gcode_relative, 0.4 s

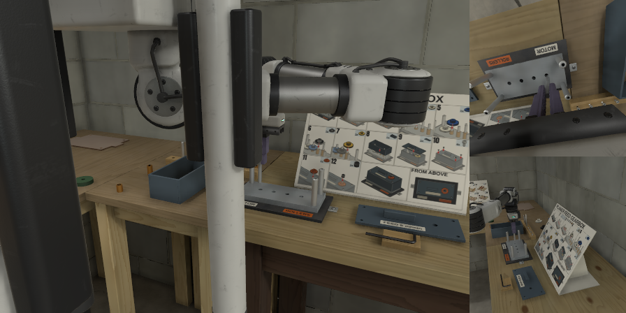R 571 -26 107, 0 1 -100, -1 100 1, 9. Base. Camera -257 -343 399, 86 41 -31, 42 -91 -1

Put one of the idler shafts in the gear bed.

G91 G1 X-0.8 Y-1.8 Z-7.9 A0.0 B0.0 C0.0 S0.0
